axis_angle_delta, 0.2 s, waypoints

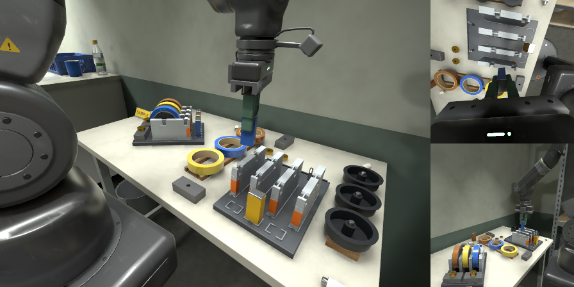R 382 -144 179, 3 1 -100, -99 -12 -3, 17. Base. Camera 21 -290 331, 75 47 -46, 54 -84 1

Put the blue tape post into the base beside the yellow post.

position: -4.5 -0.8 -0.4; rotation: -0.02 0.16 -0.99 8.3; gripper: 0.0
